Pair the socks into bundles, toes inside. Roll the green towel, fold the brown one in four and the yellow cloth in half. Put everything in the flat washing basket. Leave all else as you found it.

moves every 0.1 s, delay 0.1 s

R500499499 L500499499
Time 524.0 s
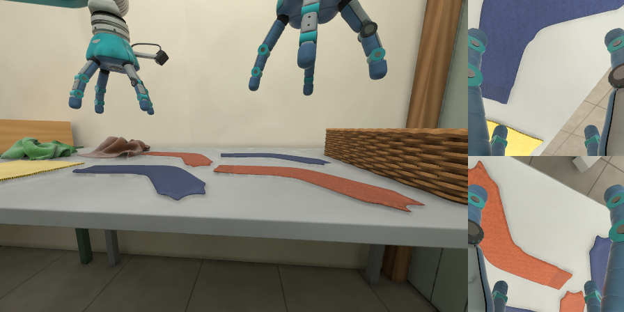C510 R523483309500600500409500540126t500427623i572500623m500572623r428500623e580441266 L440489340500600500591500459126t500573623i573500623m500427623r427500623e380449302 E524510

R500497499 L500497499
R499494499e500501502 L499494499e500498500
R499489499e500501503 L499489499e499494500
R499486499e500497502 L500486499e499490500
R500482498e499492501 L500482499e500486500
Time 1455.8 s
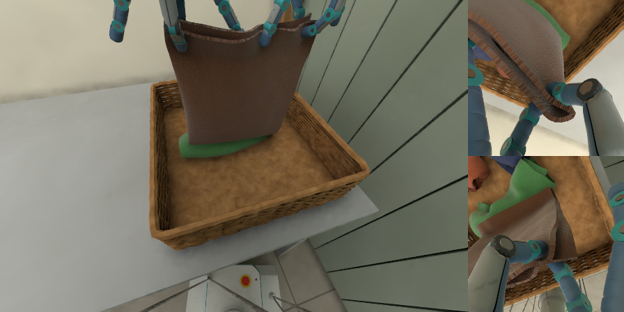C552 R526521332494598517553518417001t500493619i575500622m500507620r423500621e596478296 L481521318494598517507518402001t500509621i585500617m500495618r415500618e413473299 E500552

R505504493 L502505489
R505504492499501499500 L502505488499503501500
R505504491 L503504487499503501500
R505503490499501500500 L503504486498503500500
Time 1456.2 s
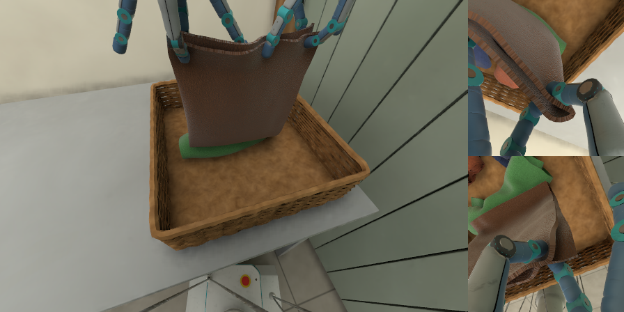C552 R527524329495599515553516417001t500493619i575500622m500507620r423500621e597480295 L482523315495599516506516401001t500509621i585500617m500495618r415500618e413475299 E500552

R506503490 L503505485
R505503490499500499500 L503505485
R505504490 L503505486498502500500t500480486
R505504490 L502505486
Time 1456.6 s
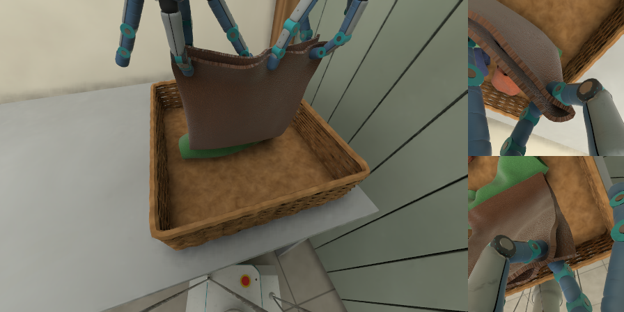C552 R529526323495599513555514417001t500493619i575500622m500507620r423500621e600482293 L484526309495599514505514401001t500509621i585500618m500495618r415500618e414477299 E500552

R505505490 L502506486
R505506491499501499500 L503506487499503500500
R505506491 L503507487
R505506491 L502508487498502500500
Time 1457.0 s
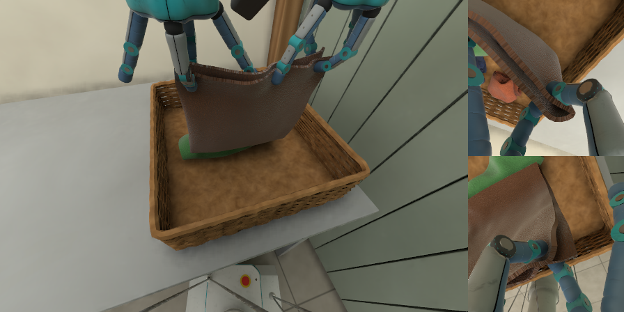C552 R530529318496599512555512417001t500493619i575500622m500507620r423500621e602483292 L485529305496599513504513401001t500509621i585500618m500495618r415500618e416480298 E500552

R505507491499502500500 L502508487
R505507492 L503508487
R505508492 L503509487499502500500
R505508492500501499500 L502509487
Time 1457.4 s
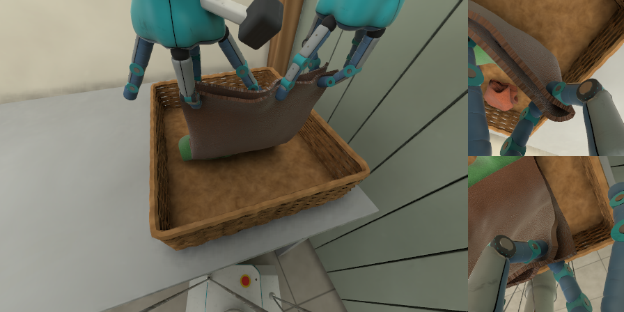C552 R531533315496599511554511417000t500493619i575500622m500507620r423500621e604485291 L487532301496599511504511401001t500509621i585500618m500495618r415500618e417482298 E500552

R505509492499501499500 L502510487
R504508493 L502509488499502500500
R503504496 L501505492
hold
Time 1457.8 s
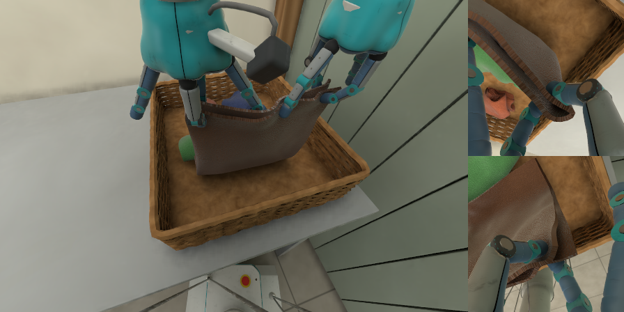C552 R533537311496599509555510417000t500493619i575500622m500507620r423500621e605488289 L488537297497599510505510401001t500509621i585500618m500495618r415500618e418485297 E500552

L499500497499502501500
hold
hold
hold
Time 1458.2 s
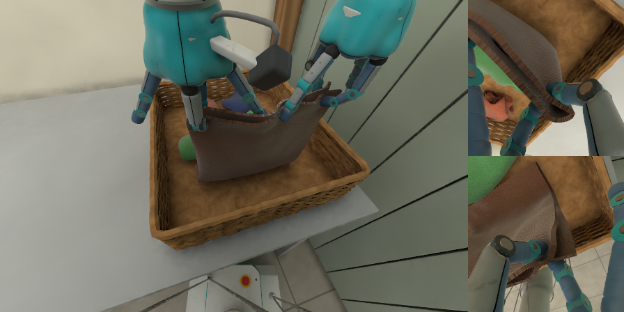C552 R533538310497599509555510417000t500493619i575500622m500507620r423500621e606488289 L488537296497599510505510401001t500509621i585500618m500495618r415500618e418486297 E500552

hold
hold
hold
hold
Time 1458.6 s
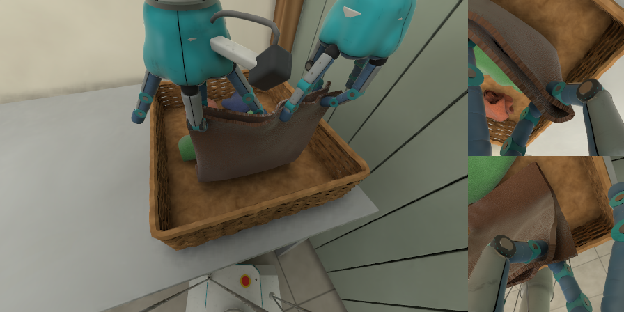C552 R533538310497599509555510417000t500493619i575500622m500507620r423500621e606488289 L488537296497599510504510401001t500509621i585500618m500495618r415500618e418486297 E500552

hold
hold
hold
hold
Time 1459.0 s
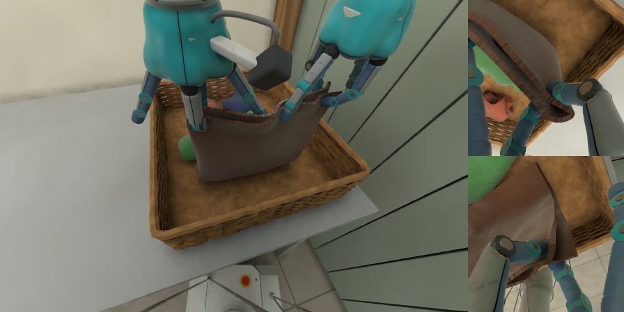C552 R533538310497599509555510417000t500493619i575500622m500507620r423500621e606488289 L488537296497599510504510401001t500509621i585500618m500495618r415500618e418486297 E500552

hold
hold
hold
hold
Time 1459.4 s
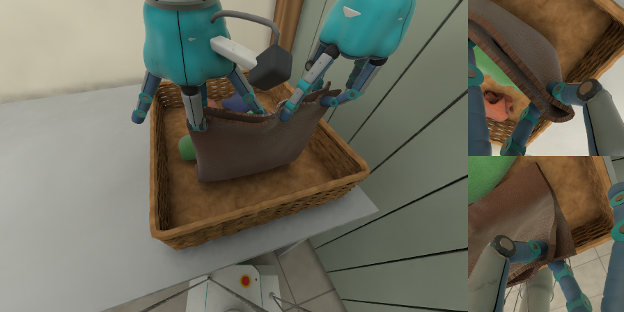C552 R533538310497599509555510417000t500493619i575500622m500507620r423500621e606488289 L488537296497599510504510401001t500509621i585500618m500495618r415500618e418486297 E500552

hold
hold
R503504497500501500500 L500504493500498500500e501501500
R504509493 L501510488499493499500
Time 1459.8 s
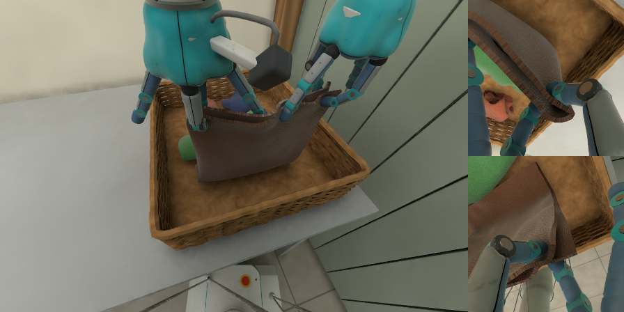C552 R533538310497599509555510417000t500493619i575500622m500507620r423500621e606488289 L488537296497599510504510401001t500509621i585500618m500495618r415500618e418486297 E500552

R505511491499501499500 L502512487499491499500
R504511491499500499500 L503512488499490499500
R504511491 L502511490499490499500
R503510492499500500500 L502511491499489499500
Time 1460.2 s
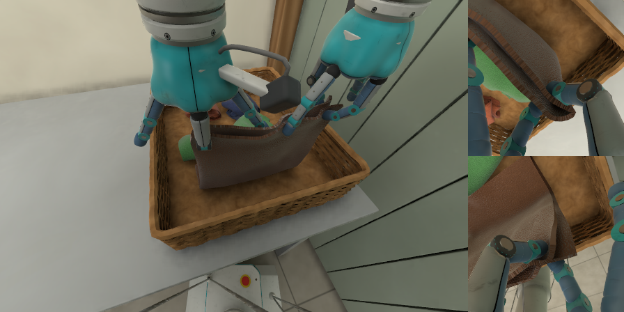C552 R535542307497600508555508417000t500493619i575500622m500507620r424500622e607491287 L489542292497600508518508402001t500509621i585500618m500495618r415500618e419490296 E500552

R502510493 L502510493500489499500
R502510494499499499500 L501510494500490499500
R501509495498499499500 L501509495499491499500
R501509496497499499500 L501508496498491499500
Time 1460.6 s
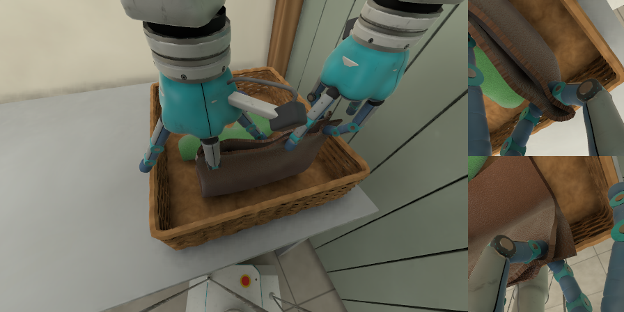C552 R536548304498600506556506417000t500493619i575500622m500507620r425500622e608494285 L490548289497600506535507407001t500509621i585500618m500495618r415500618e420496294 E500552

R502508497497498499500 L501508497497492498500
R502508497497498499500 L501508497497493498500
R501508498497499499500 L500508498497492499500
R500507499497499499500 L500507499498492499500
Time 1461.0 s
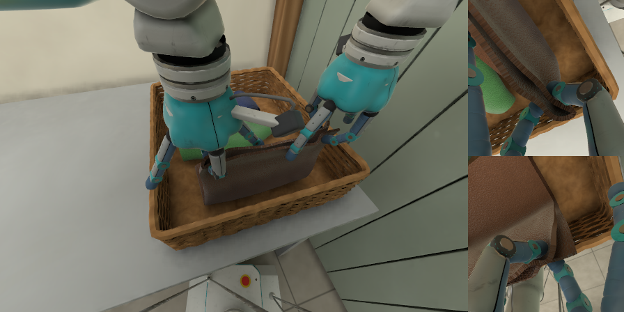C552 R537552303499600502557502418000t500493619i575500622m500507620r425500622e608495285 L490551287499600502545502411001t500510621i585500618m500495618r415500618e419499292 E500552

R500506501497498499500 L500507501497495499500
R499507504497498499500 L498507504497497499500
R498507508497499499500 L497507507497498499500
R496506511497499499500 L496506510497498499500
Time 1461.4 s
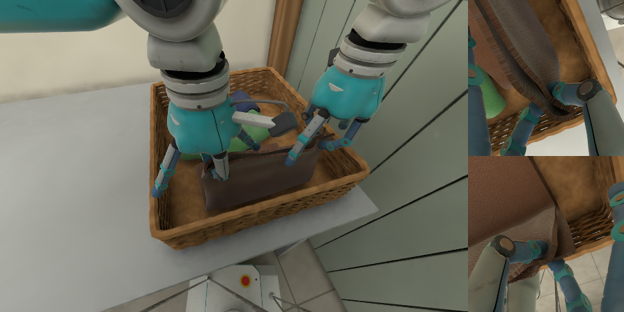C552 R536556304501600497559497419000t500493619i575500622m500507620r425500622e605496286 L490556289500600497552497415001t500510621i585500618m500495618r415500618e417502291 E500552

R495506513497499499500t500516489 L495506513497498499500
R496506514497499499500 L495507514497498499500
R496507513497499499500 L495507514497499499500
R496507512497499499500 L495507512497499499500
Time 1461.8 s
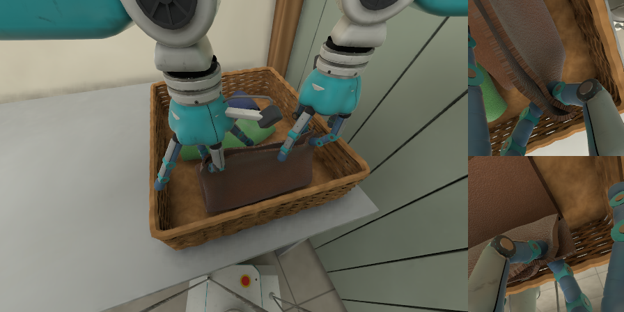C552 R534559309502600492560492421000t500493619i575500622m500507620r425500622e600497288 L488559294502600492555492417001t500510621i585500618m500496618r415500618e415503290 E500552

R496508511497499499500 L495508511497499499500
R496508511497500499500 L496509511497499499500t500479485
R497509511498500499500 L496509510497499499500
R497510510498500499500 L496509510497499499500
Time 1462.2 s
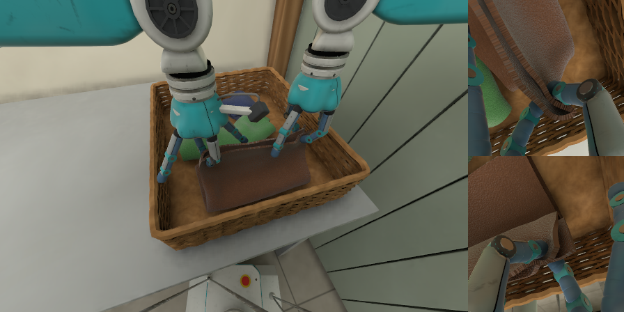C552 R532563315504599487561488421000t500494619i575500622m500507620r425500622e594498290 L487563300504599487556487418001t500510621i585500618m500496618r415500618e415504289 E500552

R497510510498500499500 L496510510
R497510509497500499500 L496510509498500500500
R498509508497500499500 L496510508497499500500
R498509507498500499500 L497510507497499499500
